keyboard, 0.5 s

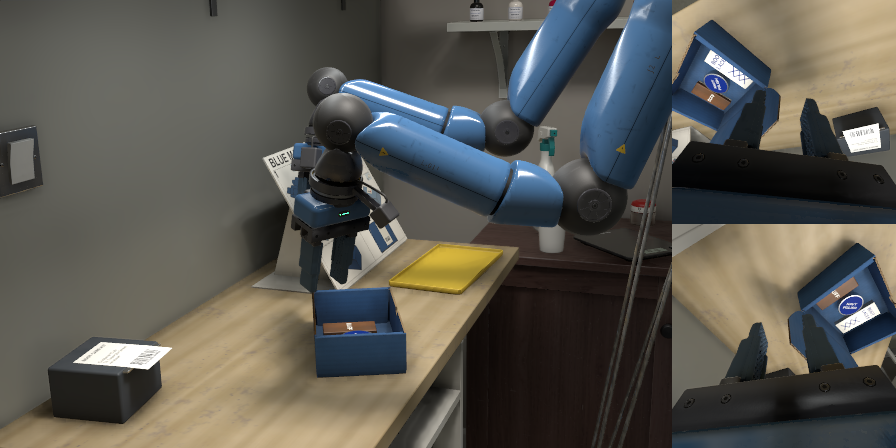R -47 357 1485, -13 96 -23, 86 -1 -51, 41. L -28 358 1124, -14 97 21, -80 1 -59, 40. Base. Camera 541, -1 25 97, 100 3 0

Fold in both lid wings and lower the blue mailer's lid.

R> a6 f10 s54 i4 q3 l2 x40 L> a13 f10 w54 k4 e3 l2 x40
